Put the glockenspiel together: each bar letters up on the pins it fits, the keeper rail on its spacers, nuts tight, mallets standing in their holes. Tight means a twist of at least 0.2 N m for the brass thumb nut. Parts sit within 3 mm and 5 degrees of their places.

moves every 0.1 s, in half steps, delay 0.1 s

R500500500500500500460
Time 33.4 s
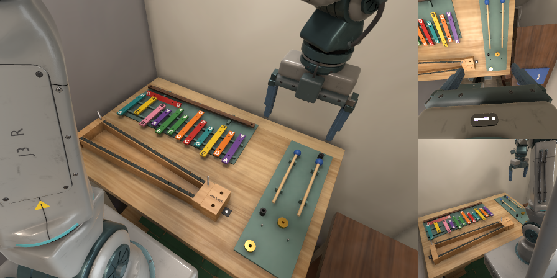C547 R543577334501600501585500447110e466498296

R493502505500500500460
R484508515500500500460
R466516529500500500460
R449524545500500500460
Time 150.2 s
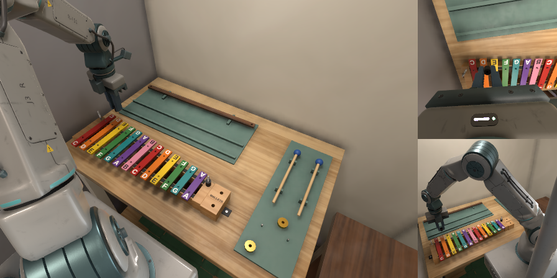C547 R420625404500600500585500447014e424517331

R420502517
R447504511
R468506506
R486506501
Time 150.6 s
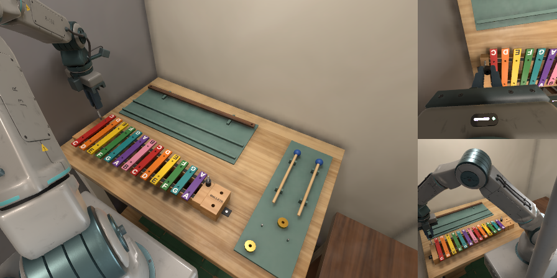C547 R405626407500600500585500447014e417521333

R497506500
R500504500
R501504501
hold
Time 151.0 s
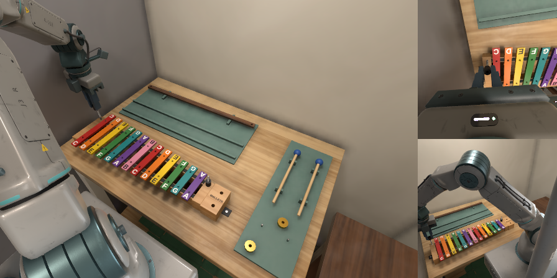C547 R404627407500600500585500447014e416522333

hold
hold
R500502500
R501506501
R501510501
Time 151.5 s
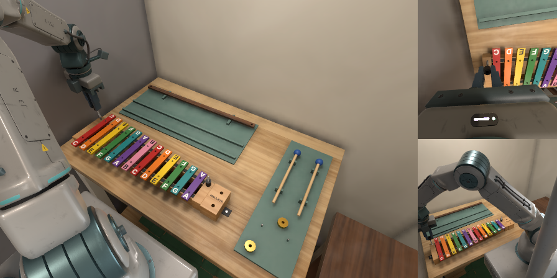C547 R404628407500600500585500447014e416523333

R500510500
R501512499
R501512499
R500512500
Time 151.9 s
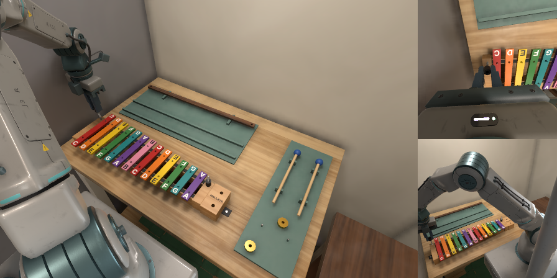C547 R404630407500600500585500447014e416524334

R500510500
R500510500e490506502
R500512500
R500512500
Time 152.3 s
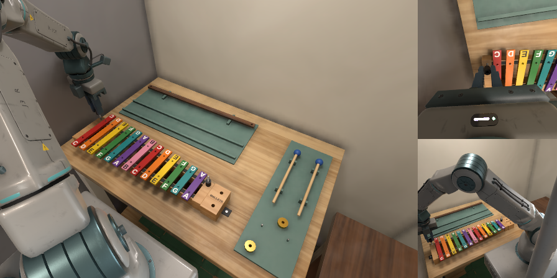C547 R404632407500600500585500447014e415525335

R500512500
R501510499
R500510500
R500512500
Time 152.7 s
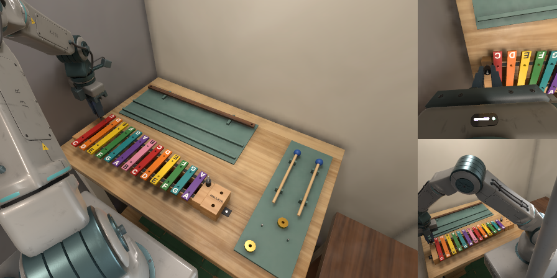C547 R404635407500600500585500447014e414526336

R500512500
R500510500
R500510500
R501512499
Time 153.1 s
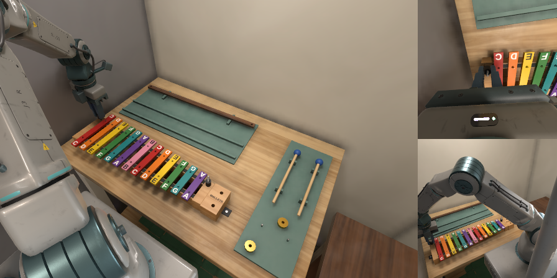C547 R404637407500600500585500447014e414527337

R501510499
hold
hold
R500502500500500500510
R500502500500500500508
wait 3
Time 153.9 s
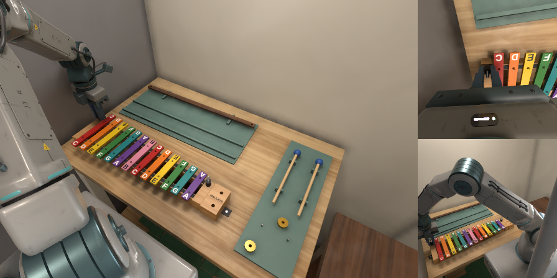C547 R404639407500600500585500447014e413528338

hold
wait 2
R500498500
R500484500
R506466503
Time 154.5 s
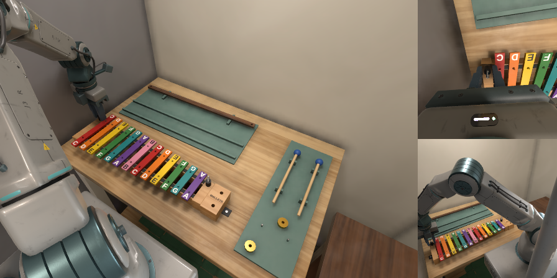C547 R404639407500600500585500447022e413528338

R519446506500498500500
R542442513500490500506
R578462524500472500500
R604486534500454500500
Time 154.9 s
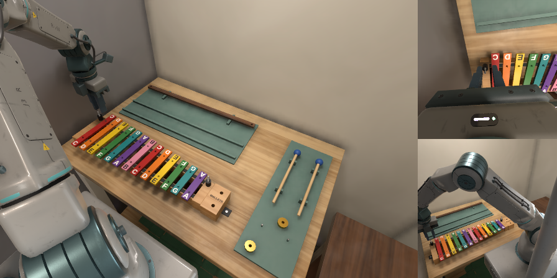C547 R408629409500600500586500449024e417523335

R614498538499440501500
R608498535499434501500
R602498533500432500500
R595500532500432500500
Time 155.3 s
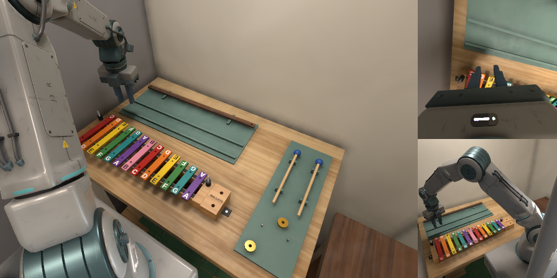C547 R431627417500600500599500488028e432523342

R594500530501432501500e558514525
R594502530501430501500
R594500530500430500500
R598500532500432500500
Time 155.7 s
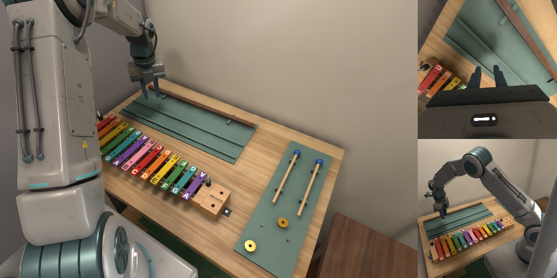C547 R451627423500600500593500538028e445526347

R607500534500434500500
R611502538501438501500
R610510537501448501500
R597524530500464500500
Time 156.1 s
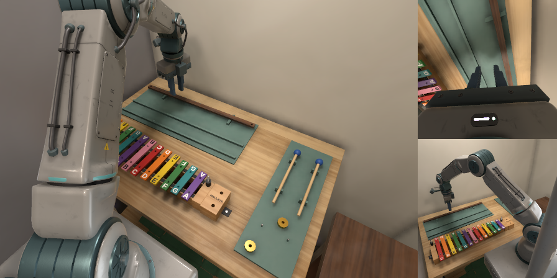C547 R474627431500600500564500577028e460532352

R561546519500482500500
R526560510
R506550503
R501532499
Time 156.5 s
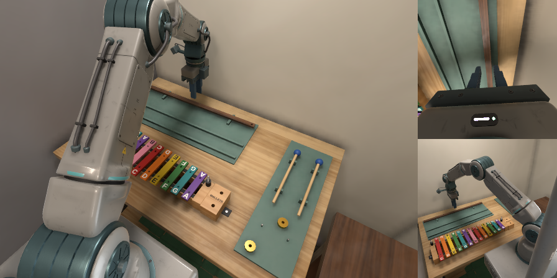C547 R488636436500600499550501587028e470542358

R499514499
R500506500
hold
hold
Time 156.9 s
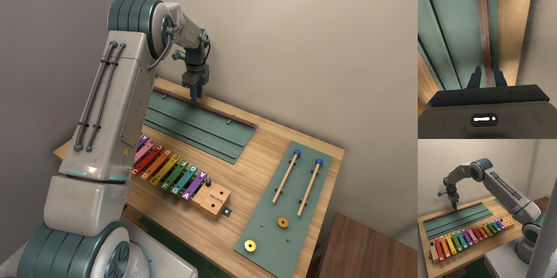C547 R488641436500600500550500587028e470543359

R500512500
R500526503
R500536503
R501536501
